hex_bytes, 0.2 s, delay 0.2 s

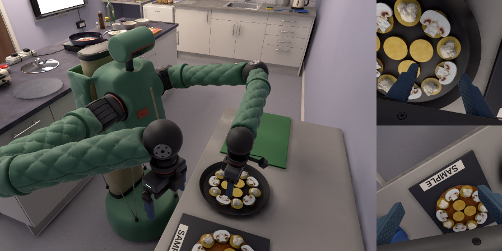R -54 552 430, 0 100 0, 61 0 79, 110. L 164 695 602, 1 100 0, -45 0 -89, 61. Camera 775, 0 58 81, 100 -1 0

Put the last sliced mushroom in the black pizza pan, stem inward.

8047F98008008008000009136F7644800800800000
